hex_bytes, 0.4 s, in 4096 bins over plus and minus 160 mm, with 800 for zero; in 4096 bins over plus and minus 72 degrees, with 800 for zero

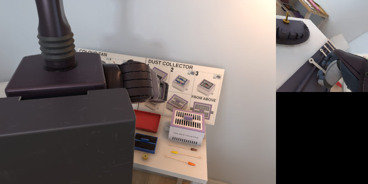R -174 712 852, 0 100 0, -99 0 12, 8, tips 14 25 90, 15 54 92, 5 37 62, -9 33 56, -18 33 50. Base. Camera 722, 3 55 84, 100 -5 0

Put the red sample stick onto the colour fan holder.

800800800800800800FF57FF8428008107917FE800800800800800800800800800800800800
